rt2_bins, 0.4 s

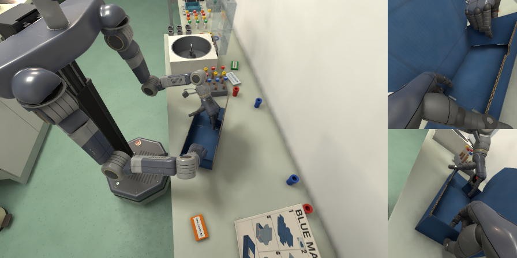R 504 -112 49, 2 7 -100, 4 100 7, 12, tips 14 28 124, 16 66 124, 6 46 65, -10 41 62, -22 40 57. L 518 123 39, 1 -11 -99, -79 60 -7, 84, tips 81 28 93, 21 -98 125, 6 -44 73, -10 -40 66, -21 -39 60. Base. Camera 603 -476 838, -15 55 -82, 97 26 0

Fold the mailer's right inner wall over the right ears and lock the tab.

0 127 128 125 128 128 128 254 129 134 127 128 123 127 128 128 127 128 128 128 128 128 127 128 128 128 128 128 128 37 125 129 130 128 128 128 128 128 128 128 128 128 128 128 128 128 128 128
